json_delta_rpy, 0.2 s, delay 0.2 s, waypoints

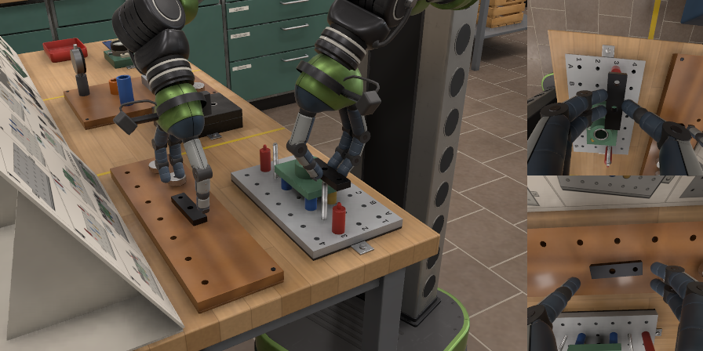R 566 51 63, 0 0 -100, -27 -96 0, 88, tips 0 -53 145, 12 52 147, -12 52 147. L 454 217 105, 0 0 -100, 95 -33 0, 18, tips 0 17 145, 12 -18 147, -12 -18 147. Base. Camera 1001 628 468, -63 -61 -48, -68 73 -3

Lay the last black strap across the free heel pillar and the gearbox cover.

{"right": {"position": {"x": 0.3, "y": -0.9, "z": -27.0}, "thumb": {"thumb_x": 0.0, "thumb_y": -0.2, "thumb_z": 0.0}, "index": {"index_x": 0.0, "index_y": 0.7, "index_z": -0.1}, "middle": {"middle_x": 0.0, "middle_y": 0.3, "middle_z": 0.0}}, "left": {"position": {"x": 0.6, "y": -0.1, "z": -18.2}, "grip": 0.02, "thumb": {"thumb_x": 0.0, "thumb_y": -7.8, "thumb_z": -2.9}, "index": {"index_x": 0.0, "index_y": 6.8, "index_z": -2.1}, "middle": {"middle_x": 0.0, "middle_y": 6.5, "middle_z": -1.8}}, "base": {"forward": 0.1, "left": -0.4, "turn_left": 0.0}}
